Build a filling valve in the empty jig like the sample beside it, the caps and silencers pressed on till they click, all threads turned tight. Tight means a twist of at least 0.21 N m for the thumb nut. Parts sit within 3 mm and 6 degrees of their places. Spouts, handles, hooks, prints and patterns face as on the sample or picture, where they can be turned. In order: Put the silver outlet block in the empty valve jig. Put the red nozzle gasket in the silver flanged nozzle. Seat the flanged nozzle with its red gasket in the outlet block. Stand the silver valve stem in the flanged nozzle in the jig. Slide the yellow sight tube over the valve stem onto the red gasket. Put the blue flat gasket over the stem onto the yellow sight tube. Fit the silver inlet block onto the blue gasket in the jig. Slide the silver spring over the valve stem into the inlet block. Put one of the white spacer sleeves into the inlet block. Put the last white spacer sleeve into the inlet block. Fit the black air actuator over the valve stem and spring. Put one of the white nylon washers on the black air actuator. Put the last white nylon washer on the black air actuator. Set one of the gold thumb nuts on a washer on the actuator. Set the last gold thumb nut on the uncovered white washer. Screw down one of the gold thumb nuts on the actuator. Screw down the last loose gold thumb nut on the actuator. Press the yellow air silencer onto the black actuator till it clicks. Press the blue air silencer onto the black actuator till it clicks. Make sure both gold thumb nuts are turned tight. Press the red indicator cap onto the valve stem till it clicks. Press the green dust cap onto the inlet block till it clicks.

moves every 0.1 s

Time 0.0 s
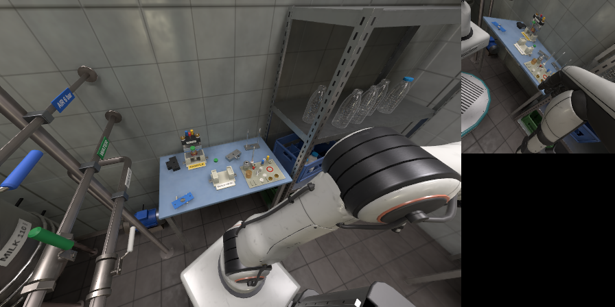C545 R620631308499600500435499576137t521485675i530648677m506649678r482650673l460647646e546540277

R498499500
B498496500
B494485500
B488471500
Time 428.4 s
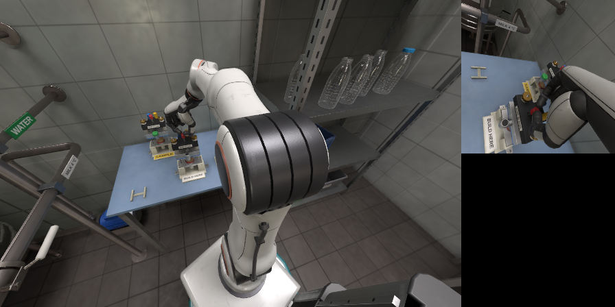C545 R447604390500600500409500542000t524550655i526579657m509564589r486561579l469559572e510530283

Rt501503498m500499504r500499503l501499503
Rm500499505r500498504l501498504
Rt500502499i500498499m500499503r500499502l501499502
Rt500501500i500499500m500501499r500500499l500501499
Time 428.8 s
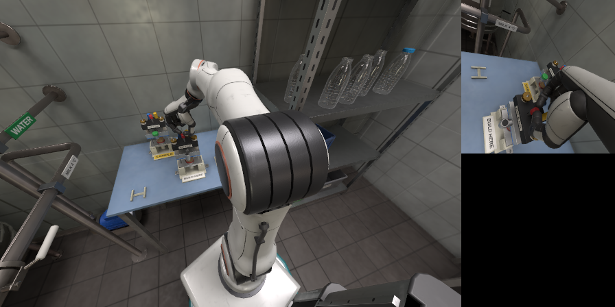C545 R447604390500600500409500542000t524549655i526579657m509562594r486559583l469558576e510530283

Rt500499500i500501500m500500497r500501497l500501498
Ri500502500m500500497l500501498
Rt500498500i500503500m500500498
Rt500495500i499507500m500500504r500499502l500499502
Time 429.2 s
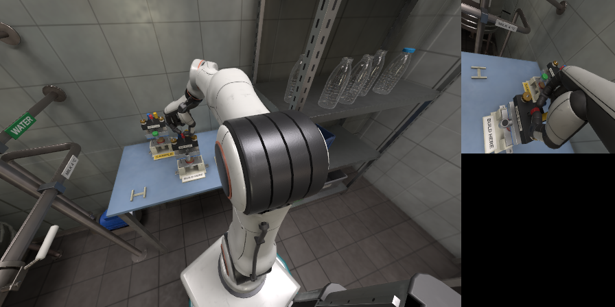C545 R447604390500600500409500542003t524548655i526581657m509563591r486560581l469559573e510530283

Ri499507500m500500508r500498506l501497504
Rt500498500m500498510r500499505l500499503
Rm500500508r500496505l502497505
Rm500500506r500497505l502497504
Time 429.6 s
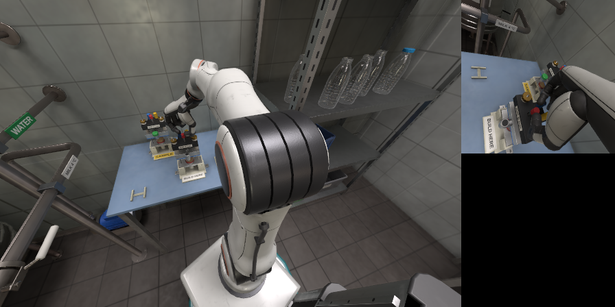C545 R447604390500600500409500542009t524545655i525588657m509561601r486558587l469556578e510530283

Rl501498504
Rm499500502r500500503
Rl500501502
Rm500500501r500501502
Rl500501502
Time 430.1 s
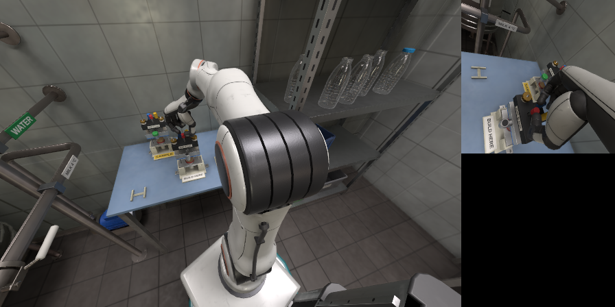C545 R447604390500600500409500542009t524545655i525588657m509562605r486556592l470555583e510530283

R500498499500499499500t500498500i499502500r499501502
R499490501500498499500t500492500i498508500
R498484506500496500500t499487501i498513500
R495488514500490500500t499488504i498512503
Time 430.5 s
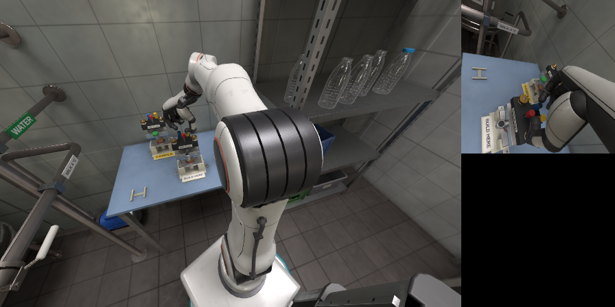C545 R446600392500600500407500537025t523535656i523599657m509562605r486557594l469555584e509530285

R492497523499483500500
R488507531499478500500
R487514536499475500500t500499500
R487521535500475500500
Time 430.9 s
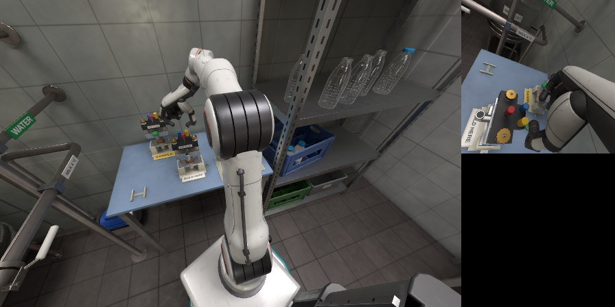C545 R440603406501600499400501504032t523530658i522603660m509562605r486557594l469555584e503534307

R488526533500476501500
R488532532500477501500
R489539530500478501500
R490544526500481500500
